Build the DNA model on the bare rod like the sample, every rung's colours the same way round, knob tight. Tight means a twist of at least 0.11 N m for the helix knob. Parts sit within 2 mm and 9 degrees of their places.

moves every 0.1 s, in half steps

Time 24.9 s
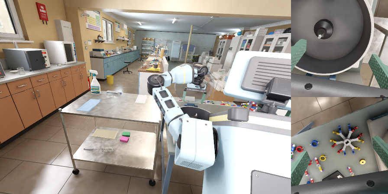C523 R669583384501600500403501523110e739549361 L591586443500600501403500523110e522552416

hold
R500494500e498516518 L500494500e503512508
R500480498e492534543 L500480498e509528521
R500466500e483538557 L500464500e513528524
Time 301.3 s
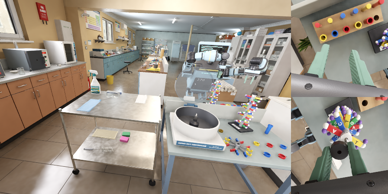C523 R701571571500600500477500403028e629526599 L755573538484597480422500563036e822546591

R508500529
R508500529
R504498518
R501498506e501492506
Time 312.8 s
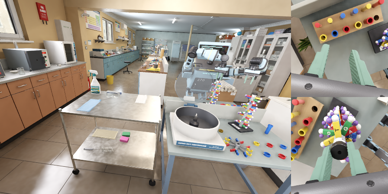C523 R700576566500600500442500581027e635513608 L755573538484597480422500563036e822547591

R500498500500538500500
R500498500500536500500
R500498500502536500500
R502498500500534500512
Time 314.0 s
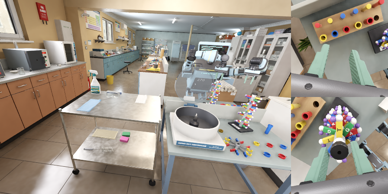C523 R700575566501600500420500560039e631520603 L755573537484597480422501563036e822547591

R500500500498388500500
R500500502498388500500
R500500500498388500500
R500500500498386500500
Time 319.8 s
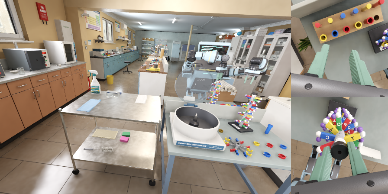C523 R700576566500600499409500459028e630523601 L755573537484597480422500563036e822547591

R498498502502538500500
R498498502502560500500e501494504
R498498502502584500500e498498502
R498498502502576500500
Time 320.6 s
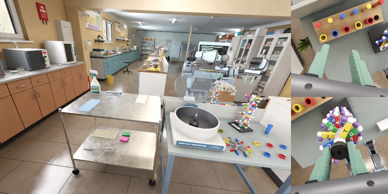C523 R700576566500600500405500531028e630522601 L755573537484597480422500563036e822547591

R498498502500536500500
R498498500500558500500e498500500
R498498500502584500500e498502498
R498498500502578500500
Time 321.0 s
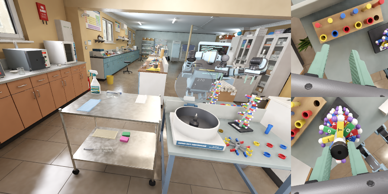C523 R700576566500600500423500564028e630522601 L755573537484597480422500563036e822547591

R500498500500554500500e500496502
R500498500500538500500e497506496
R500496500500534500500
R500496500500534500500
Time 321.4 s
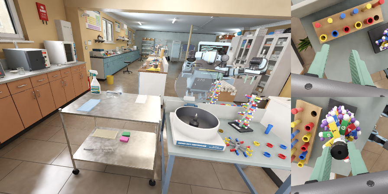C523 R700576566500600500457500590028e630522601 L755573537484597480422500563036e822547591

R500496500500534500510
R500496500500524500500
hold
R500502500500468500500e493530481
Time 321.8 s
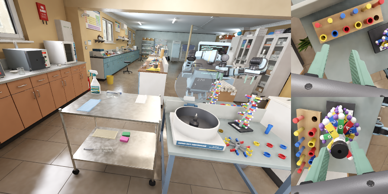C523 R700575566500600500473500596038e631521602 L755573537484597480422501563036e822547591

R498502500500420500500
R498502498500394500500
R500500500498388500500
R500502500498388500500
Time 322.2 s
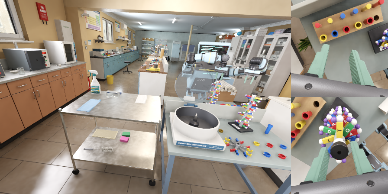C523 R700575566500600500418500557038e629529597 L755573537484597480422501563036e822547591

R500502500498390500500e499518490
R500500500498390500500
R500500500498388500500
R500502500500388500500
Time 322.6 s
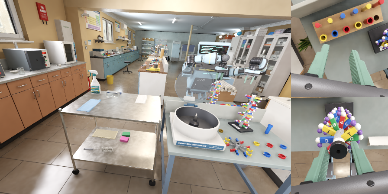C523 R700575566500600500402500478038e629534595 L755573537484597480422501563036e822547591

R500500500500388500500e503520490
R500500500498386500500
R500500500498386498500
R498502500500386500500
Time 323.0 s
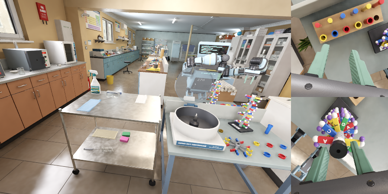C523 R700575566500600500450500413038e629539592 L755573538484597480422501563036e822547591

R498500500500388500500
R500500500498388500500e503516494
R500500500498386500500
R500500500498386500500
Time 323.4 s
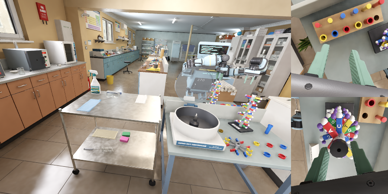C523 R700575566500600500521500402038e630543591 L755573537484597480422500563036e822547591

R500500500500386500500
R500500500500386500500e502506498
R500500500500390500500e500500500
R500500500500392500500e497488505
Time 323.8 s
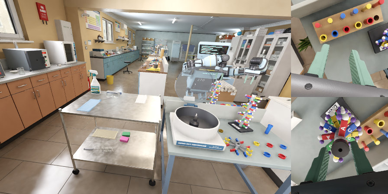C523 R700575566500600500591500458038e630545590 L755573537484597480422500563036e822547591

R500502500500392500500
R500500500498392498500e500506498
R502500500498390498500e500500500
R500500500500410500500e499488504
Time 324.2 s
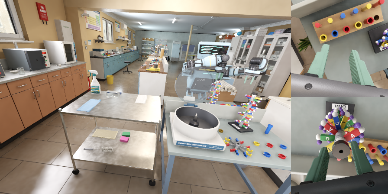C523 R700575566501600500596499527038e630545590 L755573537484597480422500563036e822547591

R500500500500450500500
hold
hold
R500498500500500500461
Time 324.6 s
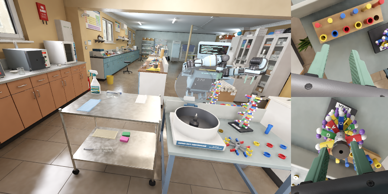C523 R700575566500600500583499556038e630544590 L755573537484597480422501563036e822547591

hold
hold
hold
hold
hold
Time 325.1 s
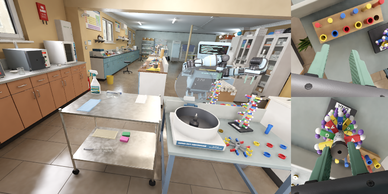C523 R700575567500600500583499556029e630544590 L755573538484597480422500563036e822547591

R498500498500548500500e495478509
R498500498500594500500
R496498499502612500500
R496498499502616500500e495476511
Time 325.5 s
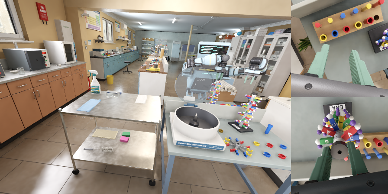C523 R700575567501600500600499507029e629540592 L755573538484597480422500563036e822547591

R498498498502616502500
R498498498500610502500
R498498498500586502500
R496498499500556500500
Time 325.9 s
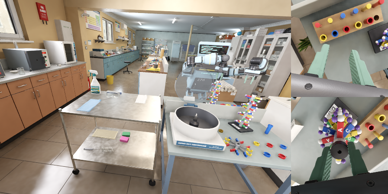C523 R700576567500600500578500437029e629536594 L755573538484597480422500563036e822547591

R496498499500542500500e497484508
R496498499500540500500
R498498498502540502500
R498498498502544502500
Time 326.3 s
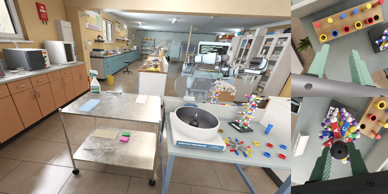C523 R700576567500600500553500415029e629533595 L755573538484597480422500563036e822547591

R498498498500570502500
R496498499500598500500
R496498499502614500500e500470516
R498498498502616502500
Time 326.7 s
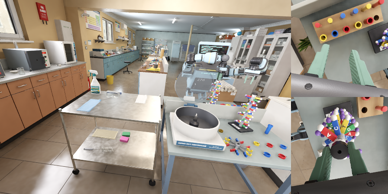C523 R700576566501600500485500401029e629529597 L755573537484597480422500563036e822547591

R498498500502614502500
R498498500502610500500
R498498500502586500500e504476516
R498498500502558500500
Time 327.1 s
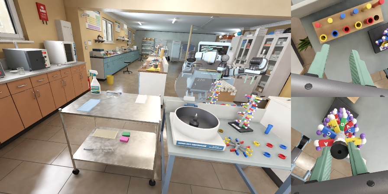C523 R700576566500600500429500430029e630524600 L755573537484597480422500563036e822547591

R498498500502542500500
R498498500502538500500
R498498500502538500500
R498498500502544500500
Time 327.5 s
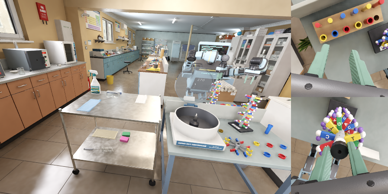C523 R700576566500600500410500457029e631521602 L755573537484597480422500563036e822547591

R498498500502570500500e506478515
R500498500502598500500
R500498500500612500500
R500498500500610500500
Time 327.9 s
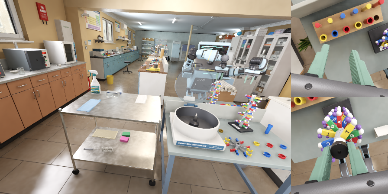C523 R700576566500600500403500526029e633516605 L755573537484597480422500563036e822547591

R500496500502582500500e513474520
R500496500502554500500
R500496500500540500500
R500496500500536500500
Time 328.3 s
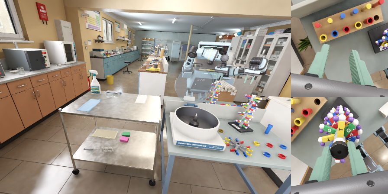C523 R700576566500600500422500562029e635512608 L755573537484597480422500563036e822547591

R500496500500536500500
R500496500500542500500
R500496500500568500500
R500496500502588500510e507490509
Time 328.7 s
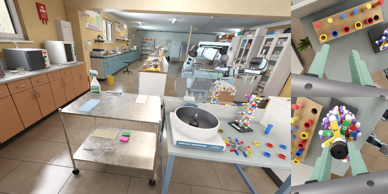C523 R700576566500600500454500589029e637509611 L755573537484597480422500563036e822547591

R500496500502564500500
R500496500500526500500
hold
hold
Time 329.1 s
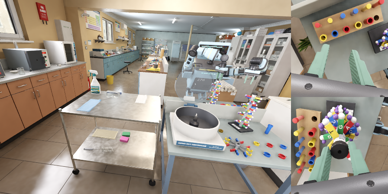C523 R700575566500600500473501596038e637509611 L755573537484597480422500563036e822547591

hold
R500502502502492500500e494512489
R500502502500452502500e473544461
R498502500498410500500e460568445
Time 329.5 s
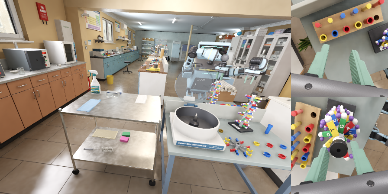C523 R700575567500600500459500591039e635513608 L755573538484597480422500563036e822547591

R497502496498392500500
R498502498500388500500
R500500500500386500500
R500500500498386500500
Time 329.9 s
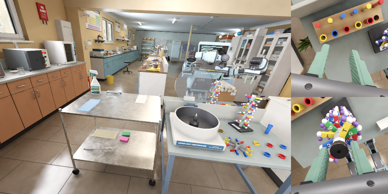C523 R700575566500600500405500532039e630523600 L755573538484597480422501563036e822547591

R500500500498388498500
R500500500498388498500
R498500500498388500500e496524486
R500502500498386500500
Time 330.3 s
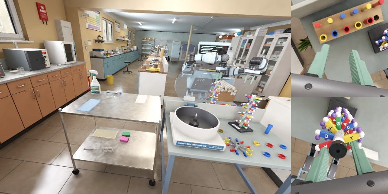C523 R700575566500600500412500452039e629530597 L755573537484597480422501563036e822547591

R500500500500386500500
R500502500500388500500
R500500500498386500500e501520490
R500500500498386500500
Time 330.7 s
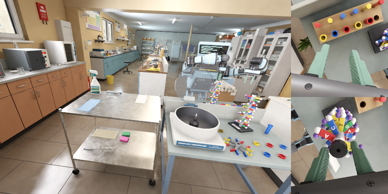C523 R700575566500600500488500401039e629535594 L755573537484597480422500563036e822547591

R500500500498386500500
R500502500500386500500
R500500500500388500500e501516494
R500500500498388500500
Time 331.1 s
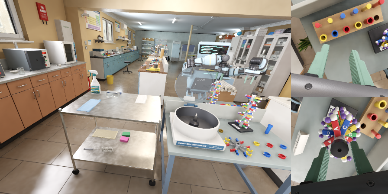C523 R700575566500600500557500418039e629540592 L755573537484597480422500563036e822547591

R500500500498386498500
R500502500500386500500
R498500500500386500500
R500500500498388500500
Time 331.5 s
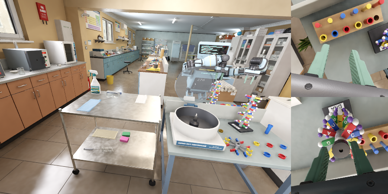C523 R700575566500600500600500498039e630545590 L755573537484597480422500563036e822547591

R500500500498390500500e498494502
R500500500500394500500e501486504
R500500500500432500500
R502504500500474500500e497492505
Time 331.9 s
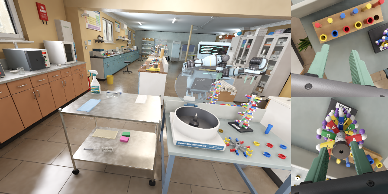C523 R700575566500600500584500554039e630544590 L755573538484597480422501563036e822547591

hold
hold
hold
R500502500500500500461
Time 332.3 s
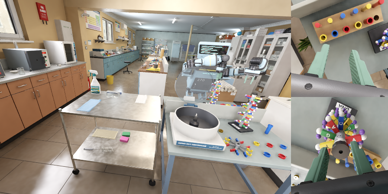C523 R700576566500600500583500556039e630543591 L755573538484597480422500563036e822547591

hold
hold
hold
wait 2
R498500498500544500500e494470513
